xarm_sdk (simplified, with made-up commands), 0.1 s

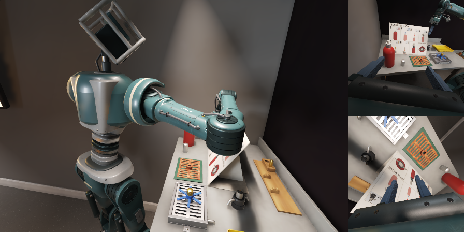R 295 -424 242, 14 11 -98, 11 99 12, 46. L 411 93 267, 17 -94 -28, -98 -16 -8, 110. Base. Camera -394 -625 573, 79 52 -31, 56 -83 4
right.set_servo_cartesian([294.9, -423.9, 242.0, 172.9, 7.1, 172.6])
right.set_gripper_position(359)
left.set_servo_cartesian([410.8, 92.8, 267.2, -164.0, -73.1, -96.3])
left.set_gripper_position(850)
base.move(0.0, 0.0, 0.0)

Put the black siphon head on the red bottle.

right.set_servo_cartesian([262.7, -465.1, 225.1, 175.4, 4.3, 166.9])
left.set_servo_cartesian([436.8, 60.8, 230.9, -166.3, -75.1, -91.1])
base.move(0.2, -0.1, 0.0)
